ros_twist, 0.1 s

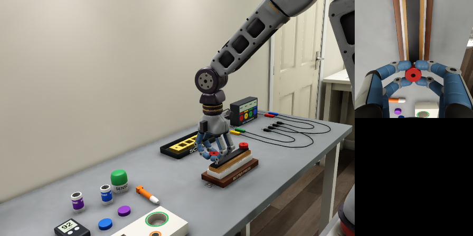R 718 111 81, 0 1 -100, -100 0 0, 5, tips 19 -12 130, 18 10 130, -18 9 130, -18 -11 130. Base. Camera 189 740 483, 70 -64 -30, -69 -72 -7

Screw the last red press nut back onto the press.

twist: {linear: {x: 0.001, y: -0.005, z: -0.004}, angular: {x: 0.00, y: 0.00, z: 0.00}}
gripper: {position: 0.003}
thumb: {thumb_x: 0.000, thumb_y: 0.000, thumb_z: 0.000}
index: {index_x: 0.000, index_y: 0.000, index_z: 0.000}
middle: {middle_x: 0.000, middle_y: 0.000, middle_z: 0.000}
ring: {ring_x: 0.000, ring_y: 0.000, ring_z: 0.000}
cmd_vel: {linear: {x: 0.000, y: 0.000}, angular: {z: 0.00}}
